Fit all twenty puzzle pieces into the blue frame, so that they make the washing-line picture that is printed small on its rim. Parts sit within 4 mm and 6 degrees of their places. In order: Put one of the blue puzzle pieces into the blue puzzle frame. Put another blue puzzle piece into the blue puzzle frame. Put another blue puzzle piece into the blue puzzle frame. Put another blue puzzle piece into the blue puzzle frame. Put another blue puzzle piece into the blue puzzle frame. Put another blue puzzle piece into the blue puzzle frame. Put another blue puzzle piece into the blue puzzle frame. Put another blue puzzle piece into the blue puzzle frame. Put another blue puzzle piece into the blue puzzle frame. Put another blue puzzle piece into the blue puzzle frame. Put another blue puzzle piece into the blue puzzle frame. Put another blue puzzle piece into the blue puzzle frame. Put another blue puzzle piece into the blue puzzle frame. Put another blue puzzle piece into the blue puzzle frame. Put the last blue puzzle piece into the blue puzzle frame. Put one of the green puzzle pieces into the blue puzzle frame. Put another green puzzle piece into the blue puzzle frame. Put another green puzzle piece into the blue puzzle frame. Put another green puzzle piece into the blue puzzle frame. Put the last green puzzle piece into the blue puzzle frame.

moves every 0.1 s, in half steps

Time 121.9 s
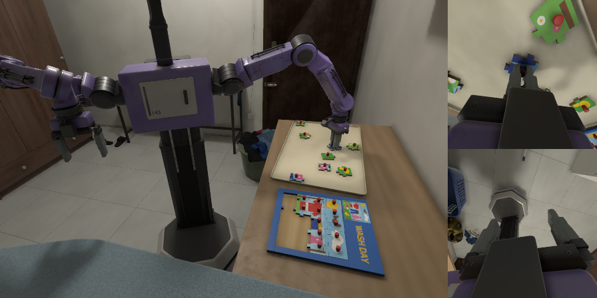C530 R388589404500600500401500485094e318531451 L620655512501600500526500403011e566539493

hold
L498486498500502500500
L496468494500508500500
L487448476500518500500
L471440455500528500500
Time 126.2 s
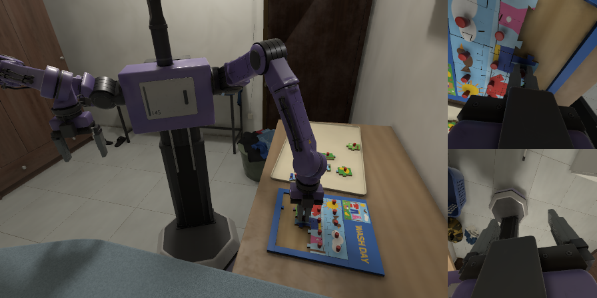C530 R388589404500600500401500485094e318531451 L552655397500600500401500514011e527533441

hold
hold
hold
L500496500
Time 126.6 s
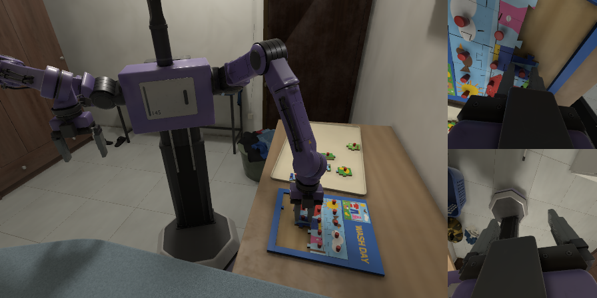C530 R388589404500600500401500485094e318531451 L552655397500600500401500514030e527533441

L502486502500496500500
L502470506500488500500
L503454524500474500500
L507444546500460500500
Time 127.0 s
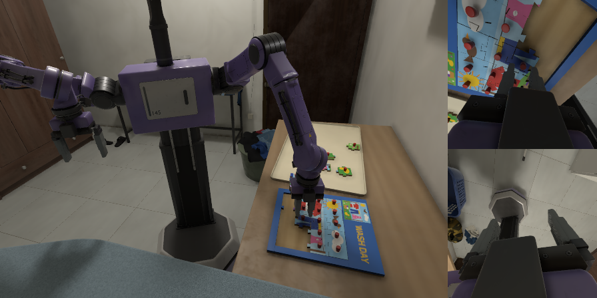C530 R388589404500600500401500485094e318531451 L552649399500600499400500504030e526529442

L514448584500442500500
L519460615500428500500
L522478637502418500500
L524492643502414502500
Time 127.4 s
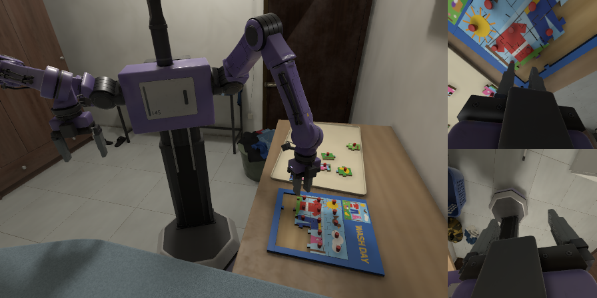C530 R388589404500600500401500485094e318531451 L555643420501600499409501459030e525517450

L524500643502412502500
L522504641500414500500
L520508629500418500500
L517514615502422500500
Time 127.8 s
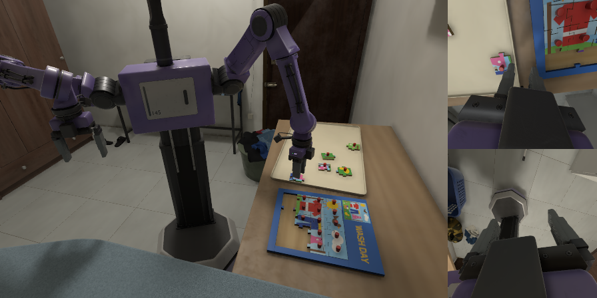C530 R388589404500600500401500485094e318531451 L559644445500600499442499418030e530511460

L513524586502434500500
L510530562502448500500
L505528534500468500500
L504522516500482500500
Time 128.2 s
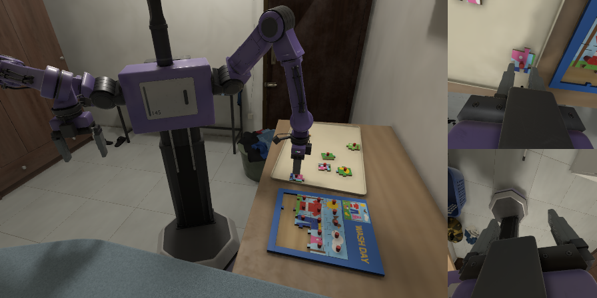C530 R388589404500600500401500485094e318531451 L560648455500600500470500405030e536513464

hold
hold
L500500500
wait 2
L500514498
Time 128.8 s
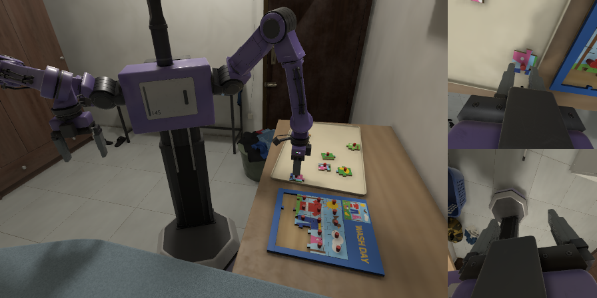C530 R388589404500600500401500485094e318531451 L561649456500600500471500404030e538514464

L500526496
L500532496
L502528498
L500518500
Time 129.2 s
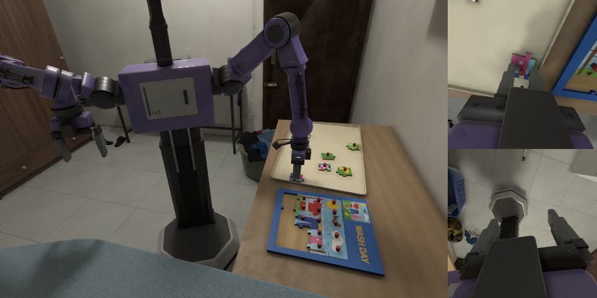C530 R388589404500600500401500485094e318531451 L561654455500600500471500404030e541518462

hold
hold
L500498500500498500470
hold
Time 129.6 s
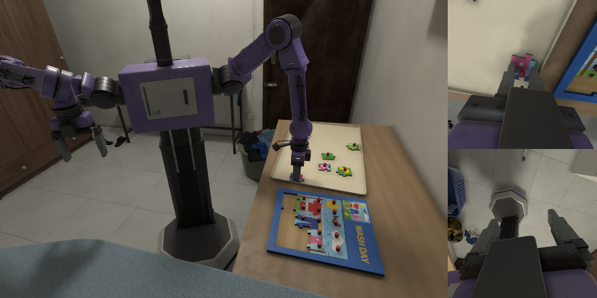C530 R388589404500600500401500485094e318531451 L561655455500600500472500404015e542519462

hold
hold
hold
hold
L498486498500506500500
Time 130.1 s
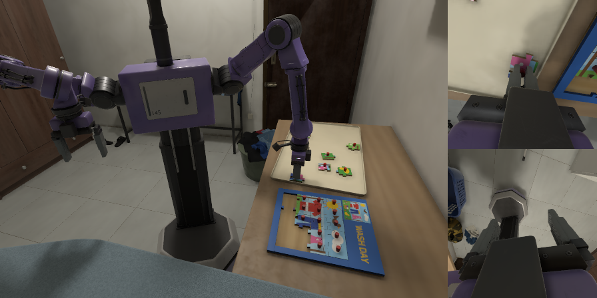C530 R388589404500600500401500485094e318531451 L561655455500600500472500404011e542519462

L498472494500512500500
L495452476500524500500
L489444454500534500500
L482446417500552500500e427474468
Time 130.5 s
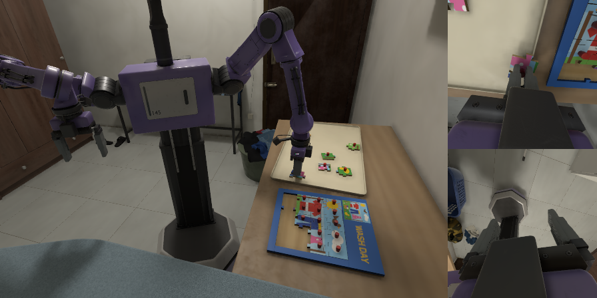C530 R388589405500600500401500485094e318531451 L560647450500600500457500410011e535513462

L477460387502566500500e429490456
L476478365502574500500e441510448
L474492359500576500500e459524451
L472498359498576500500
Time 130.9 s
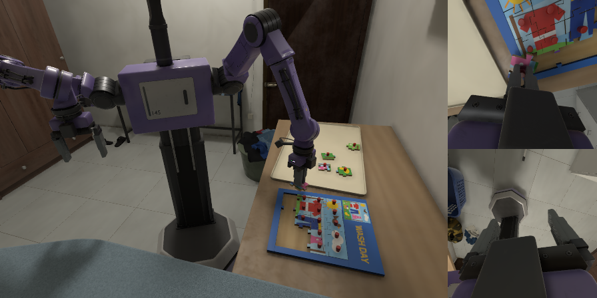C530 R388589404500600500401500485094e318531451 L555643426501600501421501439011e524514453

L472500359498578500500
L472502359498578500500
L474504361500576500500
L476514373500572500500
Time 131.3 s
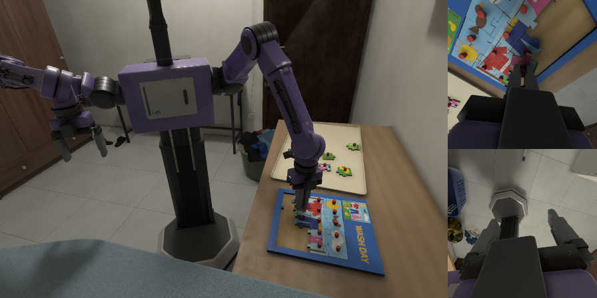C530 R388589404500600500401500485094e318531451 L551643400501600501401501483011e521522445

L479522389500568500500
L484534420498558502500
L492538448498546502500
L497534474498530500500
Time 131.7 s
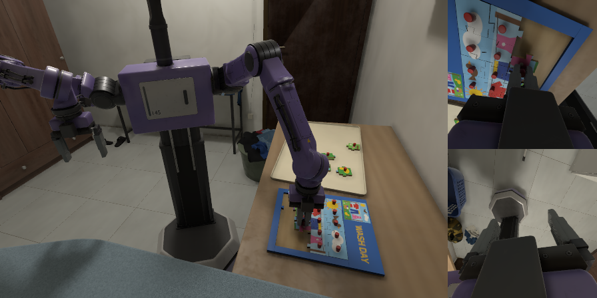C530 R388589404500600500401500485094e318531451 L548649386500600501402500519011e523533438

L500526490498516500500
L502514498
L500506500498502500500
hold
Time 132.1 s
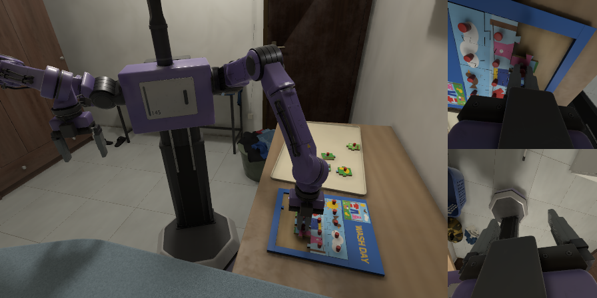C530 R388589404500600500401500485094e318531451 L548652385500600500403500523011e524536438

hold
hold
L502502500
L502504500500498500500
L500508500
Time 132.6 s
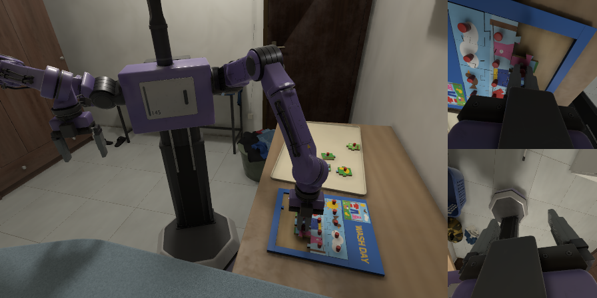C530 R388589404500600500401500485094e318531451 L548652385500600500403500523011e524536437

L500510500
L500514500
L500514500
L500510500
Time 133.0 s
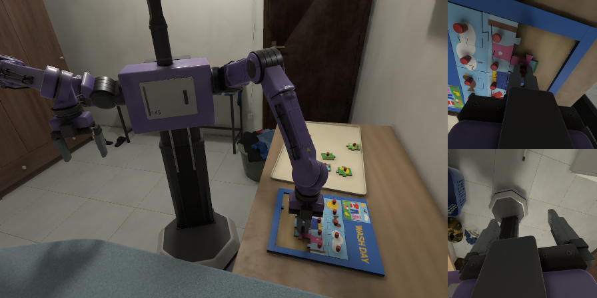C530 R388589404500600500401500485094e318531451 L548655385500600500403500523011e524538437

hold
L500502500
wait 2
L500500500500500500519
hold
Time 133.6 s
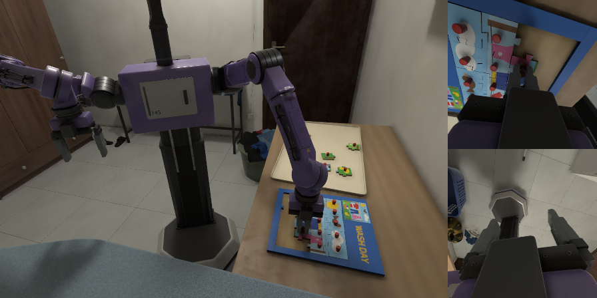C530 R388589404500600500401500485094e318531451 L548655385501600500403501523025e524538437

hold
hold
L500498502
L500486502500496500500
L504472506500488500500
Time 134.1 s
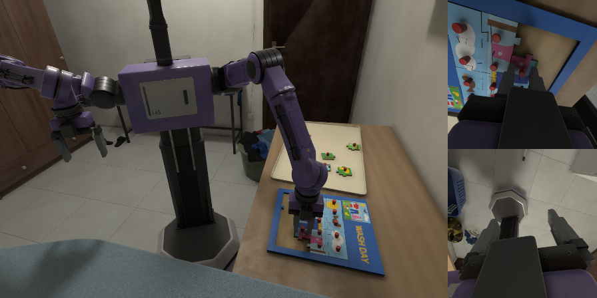C530 R388589404500600500401500485094e318531451 L548655385500600500402501522030e524538437

L511452520500472500500
L523442543500454500500
L542446575500432500500
L557460602500416500500
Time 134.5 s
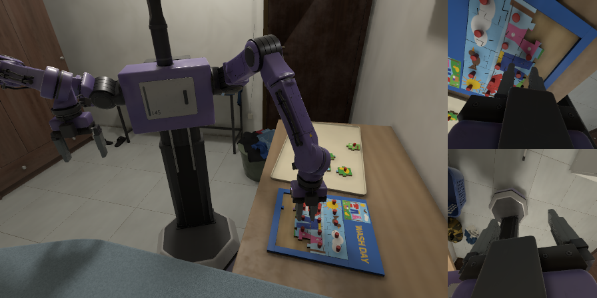C530 R388589404500600500401500485094e318531451 L552645392501600499400501496030e523528441

L567480620502406500500
L570492626502402502500
L570498626500402502500e523474533
L570500626500402500500e525478533
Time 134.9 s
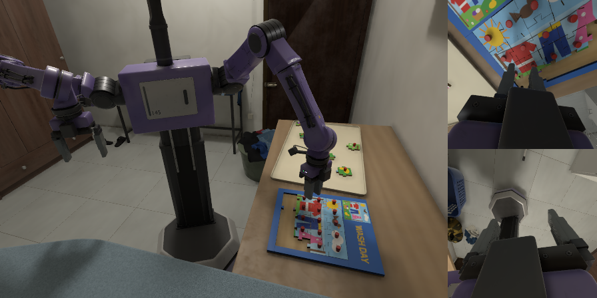C530 R388589404500600500401500485094e318531451 L564643414500600499420500440030e527520449

L570500626500402500500e529484531
L570500626502402500500e535488533
L570500626502402500500e539492533
L570500626502404500500e541498533
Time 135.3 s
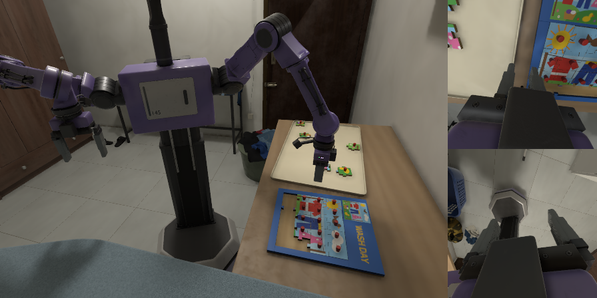C530 R388589404500600500401500485094e318531451 L576643437500600500470500404030e533518455

L570500626500404500500e541502533
L568502624500404500500e543508531
L563508614500406500500
L555514598502412500500
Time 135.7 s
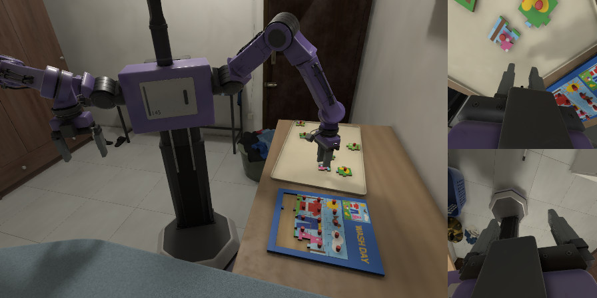C530 R388589404500600500401500485094e318531451 L589643460500600499531499405030e541519461

L542524575502426500500
L530528553502442498500
L517528531500462498500
L510520514500480498500
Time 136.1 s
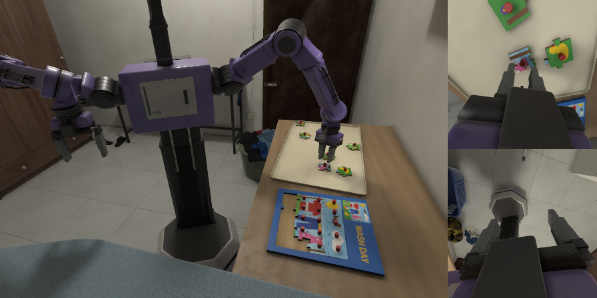C530 R388589404500600500401500485094e318531451 L595648471500600500566500425030e547524463

L502512504
L500506502500498500500
hold
L500500500
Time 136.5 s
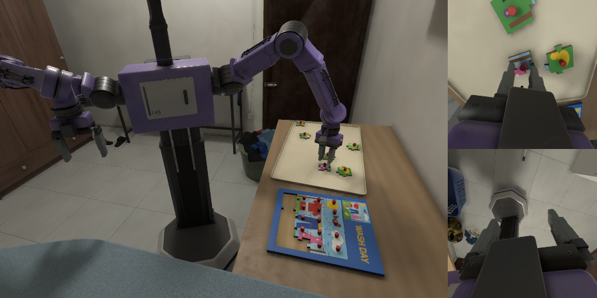C530 R388589404500600500401500485094e318531451 L595649472500600500569500427030e549525464

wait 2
L500512498
L502524496
L502532498
L502528498
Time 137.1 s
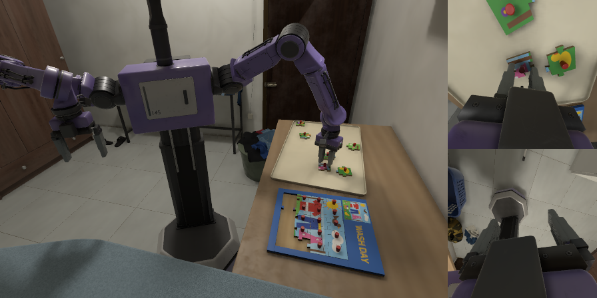C530 R388589404500600500401500485094e318531451 L595653472500600500568500427030e550527464

L500518500
hold
hold
L500500500500500500470
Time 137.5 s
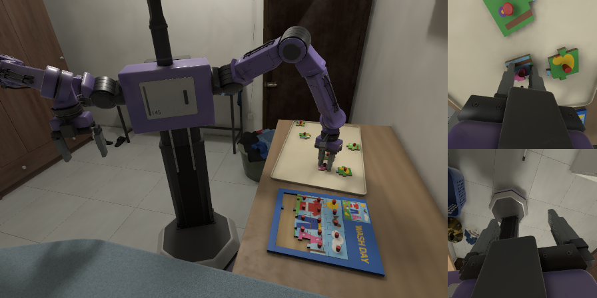C530 R388589404500600500401500485094e318531451 L595655472500600500568500427030e551529464

hold
hold
hold
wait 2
L500488500500506498500
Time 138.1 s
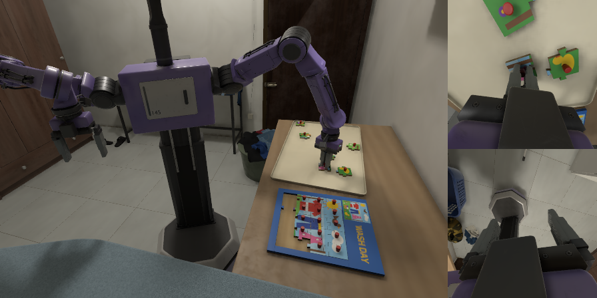C530 R388589404500600500401500485094e318531451 L595655472500600500568500427011e552529464

L498474496500512498500
L491454482500528500500
L479444465500544502500
L464446435502568500500
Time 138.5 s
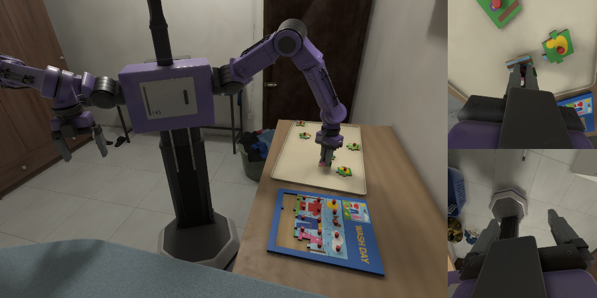C530 R388589404500600500401500485094e318531451 L593647468500600500552499415011e547523464

L451458411502584500500
L441476392502594500500
L439488388500596502500
L439496386500596502500
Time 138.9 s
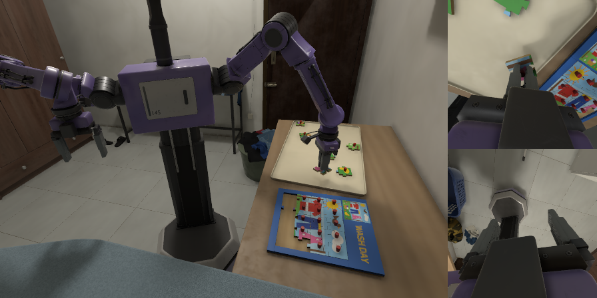C530 R388589404500600500401500485094e318531451 L583643448501600500496500400011e538518459

L439498386500596500500e463500469
L437500386500596500500e463506465
L437500386500596500500e467510467
L437500384500596502500e473512471
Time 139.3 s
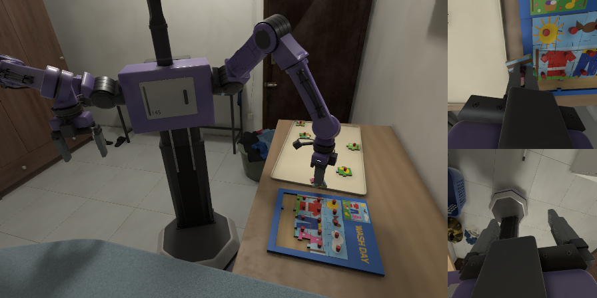C530 R388589404500600500401500485094e318531451 L572643427501600501439501421011e531519453

L439500386500596502500e475516471
L439500386498596502500
L439500386498596500500
L437500384498596500500
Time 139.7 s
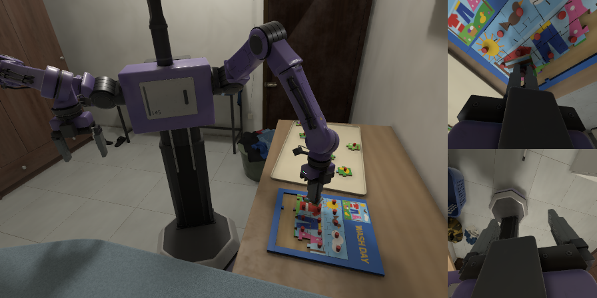C530 R388589404500600500401500485094e318531451 L561643406500600500404501471011e527522447

L437500386500596500500
L439502386500596500500
L441506388500596500500
L445516398498594500500
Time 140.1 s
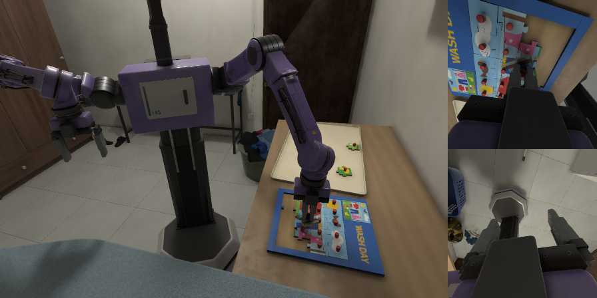C530 R388589404500600500401500485094e318531451 L550643385501600501405500531011e525530441

L453524413498588500500
L466532437498572500500
L479536459500556500500
L491534480500536500500
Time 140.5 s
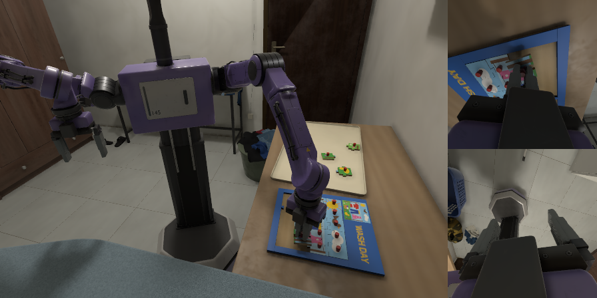C530 R388589404500600500401500485094e318531451 L545649374501600501428500569011e525540436

L496524492498520502500
L500512498498508500500
hold
hold
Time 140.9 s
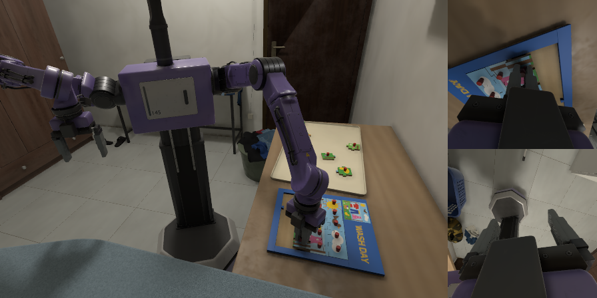C530 R388589404500600500401500485094e318531451 L544652373501600500432501574011e525544436

L500500502500500500500
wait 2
L500502500
L500504500
L500508500
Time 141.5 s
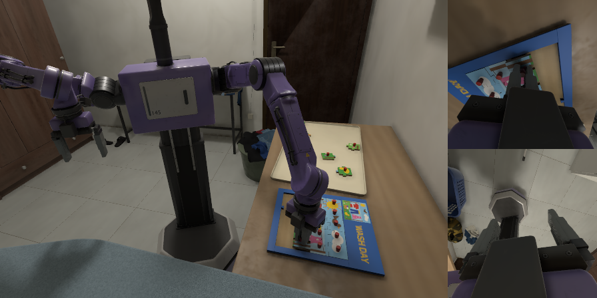C530 R388589404500600500401500485094e318531451 L544652373501600500432500574011e525544435

L500510500
L500514500
L500516500
L500512500
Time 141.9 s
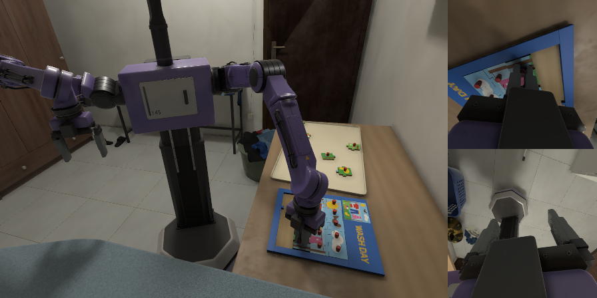C530 R388589404500600500401500485094e318531451 L544654373501600500432500574011e525546435

hold
hold
L500502500500500500519
hold
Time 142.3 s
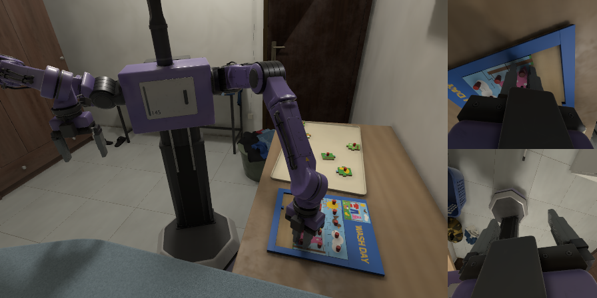C530 R388589404500600500401500485094e318531451 L544655373501600500432500574030e525546435

hold
hold
L502496500
L502484502500498500500
L506470506500496500500
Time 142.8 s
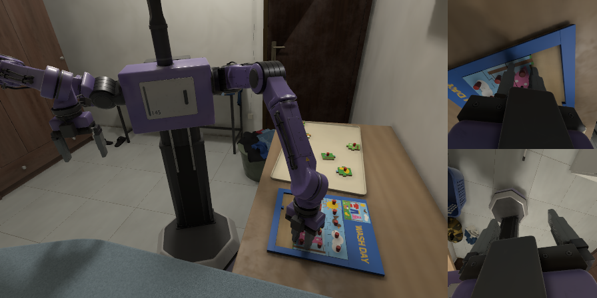C530 R388589404500600500401500485094e318531451 L545655373501600500432500574030e526546435

L515452520500492500500
L529444541500488500500
L552448572500482500500
L571462596500478500500e535430551
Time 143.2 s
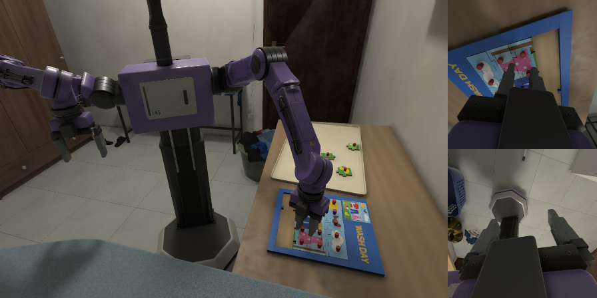C530 R388589404500600500401500485094e318531451 L549645380501600500427501568030e528535440

L585478615500476500500e542440555
L589492621502476500500e544454555
L589498621502476500500e548466555
L591500621502474500500e550474557
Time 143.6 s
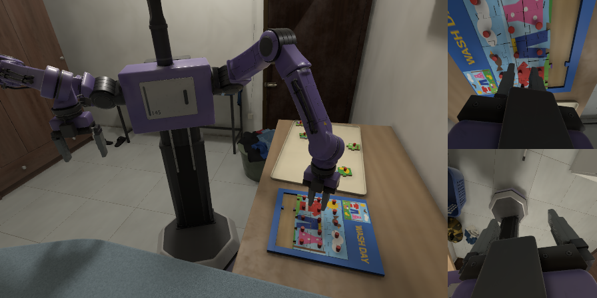C530 R388589404500600500401500485094e318531451 L565643401501600500418501557030e536526450

L589500619500474500500e550478561
L589500621500474500500e548484561
L589500621502474500500
L589500621502474500500
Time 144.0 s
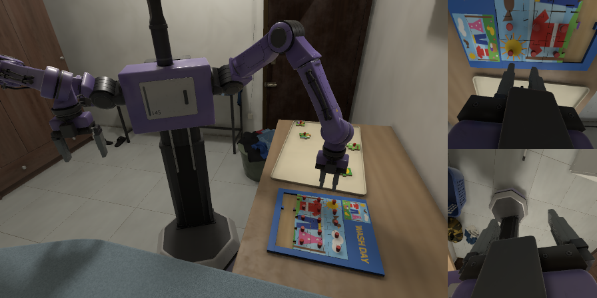C530 R388589404500600500401500485094e318531451 L580643423500600499409501542030e545522462

L589500619502474500500
L589500619500476500500
L589500619500476500500
L589500619500476500500
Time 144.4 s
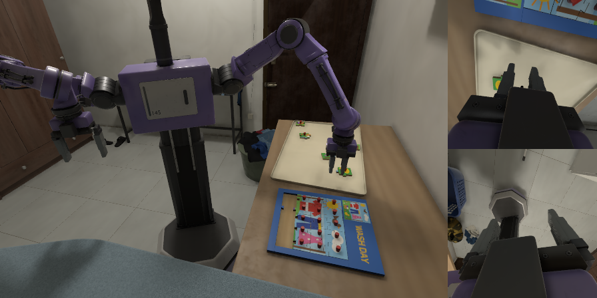C530 R388589404500600500401500485094e318531451 L596643445500600499404500527030e553522475

L589500619502474498500
L589500619502474498500
L589500619502474500500
L589500619500474500500e529530541
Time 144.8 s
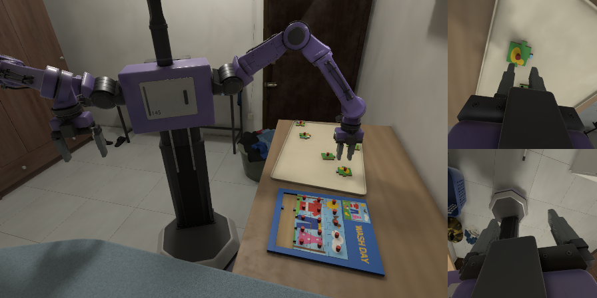C530 R388589404500600500401500485094e318531451 L612643467500600500401500511030e559525487

L587500621500474500500e527536531
L589500621502476498500e525542523
L589500619502476498500e529554523
L587502617500476498500e531564529
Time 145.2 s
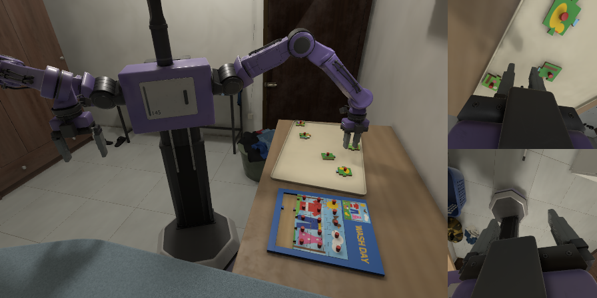C530 R388589404500600500401500485094e318531451 L628643489500600500400500495030e564533492

L581506606500476498500
L569514594500476498500
L554522572500480498500
L539528551500484500500
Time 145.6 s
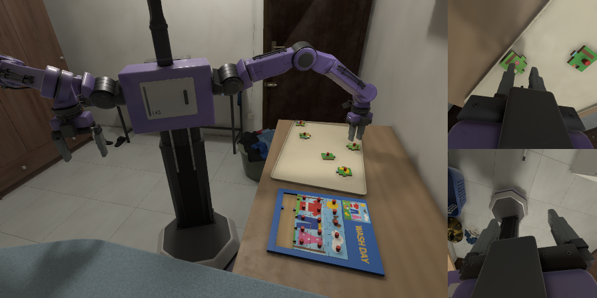C530 R388588404500600500401500485094e318531451 L641645507500600500402500481030e569546500

L521528527500490500500
L510522514502494498500
L504514504
hold
